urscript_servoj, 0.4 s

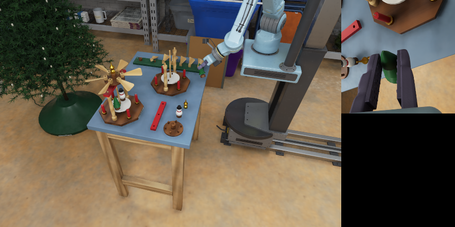R joints -65 33 -2 121 -106 38 -19, 389 408 906, 69 12 -72, -19 -92 -34, 19. Torso joints 488. Base. Camera 261 1422 1580, 20 -68 -71, -96 -27 -2
servoj([-1.1315, 0.5820, -0.0433, 2.1048, -1.8523, 0.6630, -0.3274])
rq_move(186)
set_torso([0.488])
set_base([0.000, 0.000, 0.0000])

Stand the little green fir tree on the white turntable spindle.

servoj([-1.2393, 0.8060, -0.2634, 1.9506, -2.1613, 0.9312, -0.5193])
rq_move(255)
